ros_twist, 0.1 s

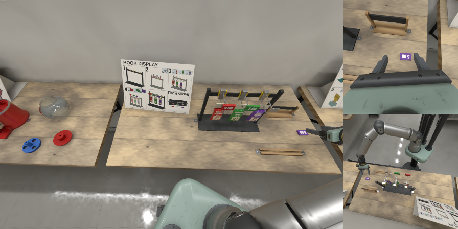R 678 -287 108, 54 37 -75, 62 -78 6, 72. Base. Camera -5 185 774, 49 28 -83, 49 -87 0

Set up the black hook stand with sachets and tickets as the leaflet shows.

twist: {linear: {x: 0.073, y: -0.027, z: -0.146}, angular: {x: 0.11, y: 0.16, z: -0.38}}
gripper: {position: 0.072}
cmd_vel: {linear: {x: 0.000, y: 0.000}, angular: {z: 0.00}}
